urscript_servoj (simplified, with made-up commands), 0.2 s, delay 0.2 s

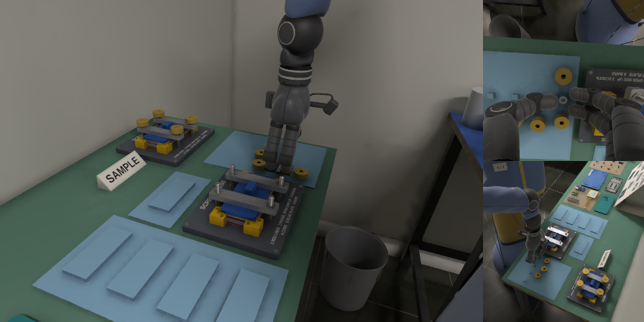R joints 112 23 -114 127 -66 7 62, 560 -26 824, -1 0 -100, -64 77 1, 16, tips 0 -20 158, 15 19 160, -15 19 160. Torso joints 563. Camera 114 341 1157, 75 -44 -50, -49 -87 4
servoj([1.9469, 0.3974, -1.9850, 2.2239, -1.1540, 0.1214, 1.0883])
rq_move(228)
set_thumb([0.000, -0.020, 0.158])
set_index([0.015, 0.019, 0.160])
set_middle([-0.015, 0.019, 0.160])
set_torso([0.563])

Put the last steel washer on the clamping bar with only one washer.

servoj([1.9274, 0.3937, -1.9941, 2.2198, -1.1503, 0.0984, 1.0856])
set_middle([-0.015, 0.018, 0.160])
